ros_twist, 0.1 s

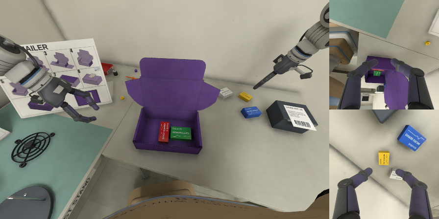R 485 -527 913, 22 11 -97, -47 88 0, 55, tips 0 -36 146, 0 35 146. L 399 196 942, 0 -42 -91, 100 0 0, 30, tips 0 24 146, 0 -23 147. Base. Head -9 50. Camera 107 -12 1273, 63 -9 -77, -15 -99 0

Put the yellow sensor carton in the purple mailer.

right_twist: {linear: {x: 0.038, y: 0.020, z: -0.197}, angular: {x: 0.00, y: 0.00, z: 0.08}}
right_gripper: {position: 0.056}
right_thumb: {thumb_x: 0.000, thumb_y: 0.000, thumb_z: 0.000}
right_index: {index_x: 0.000, index_y: 0.000, index_z: 0.000}
left_twist: {linear: {x: 0.000, y: 0.000, z: 0.000}, angular: {x: 0.00, y: 0.00, z: 0.00}}
left_gripper: {position: 0.030}
left_thumb: {thumb_x: 0.000, thumb_y: 0.000, thumb_z: 0.000}
left_index: {index_x: 0.000, index_y: 0.000, index_z: 0.000}
cmd_vel: {linear: {x: 0.000, y: 0.000}, angular: {z: 0.00}}
head: {pan: 0.00, tilt: 0.00}
